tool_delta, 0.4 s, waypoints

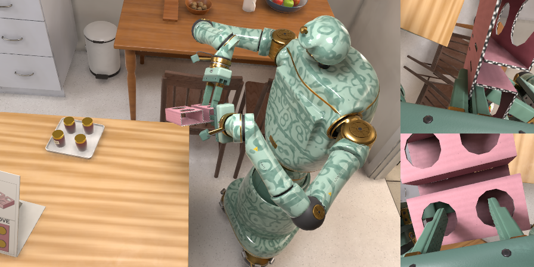R 123 836 826, -18 68 -71, -31 64 70, 58. L 130 846 773, -32 64 70, -16 -76 63, 2. Base. Camera 1225, 9 76 64, 99 -11 0

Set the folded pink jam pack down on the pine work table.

R499500504501499499500 L500500500500500500498
